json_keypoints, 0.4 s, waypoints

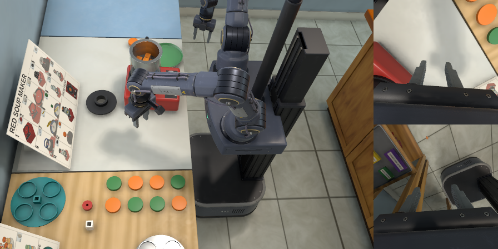R 143 -507 770, 6 17 -98, -94 35 1, 64. L 461 179 1013, 0 0 -100, 71 71 0, 38. Base. Camera 442 945 2168, -11 -54 -83, -99 6 9
{"right": {"points": [136.6, -526.8, 887.8, 182.8, -521.8, 769.4, 103.9, -492.0, 769.9]}, "left": {"points": [461.1, 178.6, 1133.1, 481.8, 199.2, 1013.1, 440.4, 158.0, 1013.1]}, "base": [0.0, 0.0, 0.000]}

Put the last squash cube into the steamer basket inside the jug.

{"right": {"points": [137.8, -460.1, 844.7, 179.8, -477.0, 725.8, 122.0, -415.5, 726.6]}, "left": {"points": [461.5, 179.1, 1133.0, 482.1, 199.4, 1013.0, 440.6, 158.3, 1013.1]}, "base": [0.7, 0.8, 0.000]}
